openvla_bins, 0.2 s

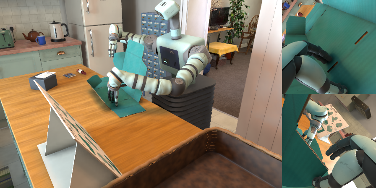R -172 -235 1319, -3 100 6, -13 6 -99, 50, tips 12 8 104, 18 70 105, 3 70 105. L -143 40 1141, 1 91 42, 45 37 -81, 58, tips 13 -4 105, 17 -72 106, 3 -78 105. Base. Camera 522, -1 -91 -41

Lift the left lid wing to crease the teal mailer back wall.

101 138 117 141 138 130 150 128 128 128 128 128 128 128 128 128 128 128 128 128 128 128 201 128 128 128 128 128 128 128 128 128 128 128 128
